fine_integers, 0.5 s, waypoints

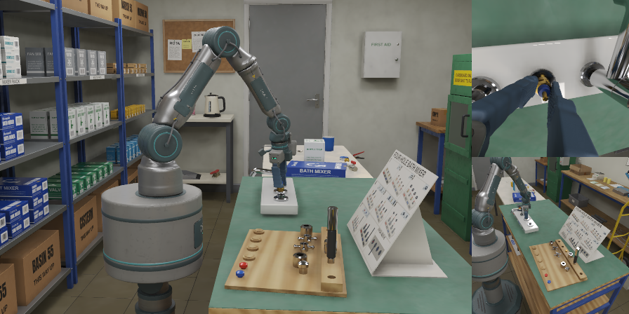R 453 287 81, 7 16 -98, 37 91 18, 23. Base. Camera 395 -1672 528, -6 98 -17, 100 6 0
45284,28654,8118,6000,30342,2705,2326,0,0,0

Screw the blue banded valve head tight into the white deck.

45937,27806,8162,18633,23768,2168,0,10,-10,-6
